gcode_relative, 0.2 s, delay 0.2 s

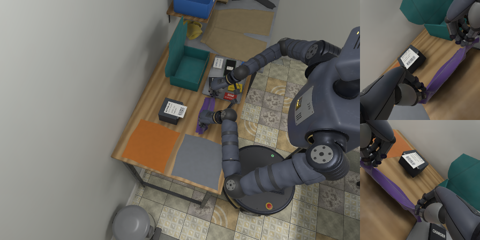R 458 -209 92, 0 0 -100, 99 16 0, 0, tips 17 48 124, 22 59 126, 4 53 125, -13 50 122, -28 52 109. L 474 -26 92, 0 0 -100, -95 32 0, 0, tips 15 -39 126, 22 -53 126, 2 -50 126, -13 -47 122, -27 -49 109. Base. Camera 462 558 1217, 12 -44 -89, -97 -24 -1

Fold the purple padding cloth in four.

T1 G91 G1 X6.5 Y-0.2 Z6.2
T2 G91 G1 X6.4 Y-1.0 Z6.4 A0.0 B0.0 C0.0 S0.4
